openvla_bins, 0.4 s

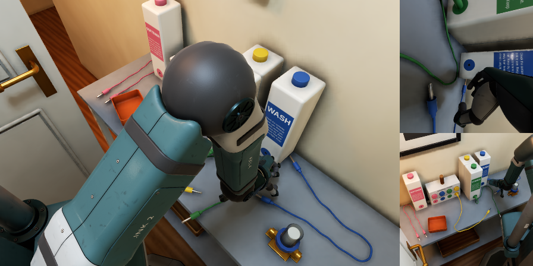R 227 140 777, 65 54 54, 18 -80 57, 23, tips 16 21 107, 17 73 108, 6 44 74. Base. Camera 760, -1 -60 -80

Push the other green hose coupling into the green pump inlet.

110 132 123 142 105 214 62 128 128 128 128 128 128 128 128 128 128 128 128
